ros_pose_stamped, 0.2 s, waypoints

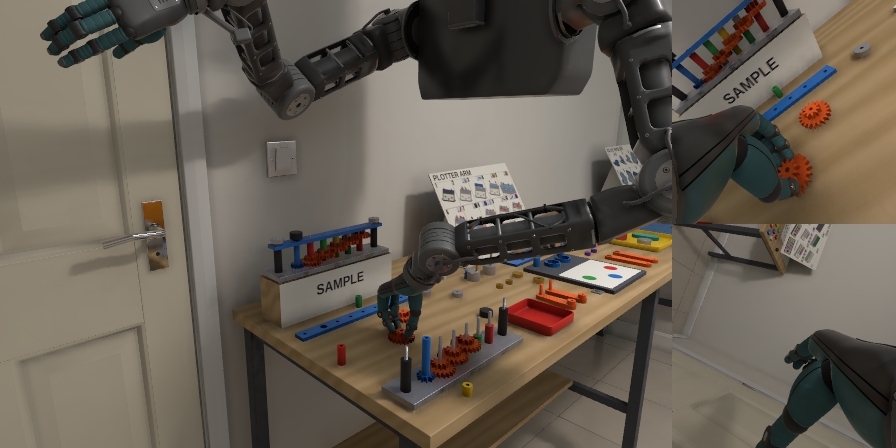R 744 -135 534, 53 -72 -44, 75 64 -15, 96, tips 15 -12 123, 21 106 124, 4 106 125, -13 107 122. L 268 -10 23, 0 -1 -100, 6 100 -1, 23, tips 15 -28 125, 24 -66 126, 6 -66 125, -10 -40 66. Base. Camera 923 579 451, -62 -75 -23, -77 64 -2
right_pose: {position: {x: 0.7445, y: -0.1353, z: 0.5343}, orientation: {x: 0.319, y: 0.787, z: -0.277, w: 0.449}}
right_gripper: {position: 0.0960}
right_thumb: {thumb_x: 0.0150, thumb_y: -0.0120, thumb_z: 0.1231}
right_index: {index_x: 0.0211, index_y: 0.1056, index_z: 0.1242}
right_middle: {middle_x: 0.0039, middle_y: 0.1063, middle_z: 0.1253}
right_ring: {ring_x: -0.0125, ring_y: 0.1067, ring_z: 0.1216}
left_pose: {position: {x: 0.2677, y: -0.0095, z: 0.0231}, orientation: {x: -0.031, y: -1.000, z: 0.003, w: 0.000}}
left_gripper: {position: 0.0229}
left_thumb: {thumb_x: 0.0148, thumb_y: -0.0280, thumb_z: 0.1246}
left_index: {index_x: 0.0240, index_y: -0.0660, index_z: 0.1261}
left_middle: {middle_x: 0.0060, middle_y: -0.0658, middle_z: 0.1251}
left_ring: {ring_x: -0.0101, ring_y: -0.0403, ring_z: 0.0664}
base: {forward: 0.0000, left: 0.0000, turn_left: 0.000}

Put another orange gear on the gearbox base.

right_pose: {position: {x: 0.7445, y: -0.1350, z: 0.5341}, orientation: {x: 0.319, y: 0.787, z: -0.277, w: 0.449}}
left_pose: {position: {x: 0.2677, y: -0.0093, z: 0.0226}, orientation: {x: -0.031, y: -1.000, z: 0.002, w: 0.000}}
left_gripper: {position: 0.0240}
left_thumb: {thumb_x: 0.0151, thumb_y: -0.0262, thumb_z: 0.1241}
left_index: {index_x: 0.0237, index_y: -0.0682, index_z: 0.1254}
left_middle: {middle_x: 0.0060, middle_y: -0.0618, middle_z: 0.1251}
left_ring: {ring_x: -0.0102, ring_y: -0.0404, ring_z: 0.0669}
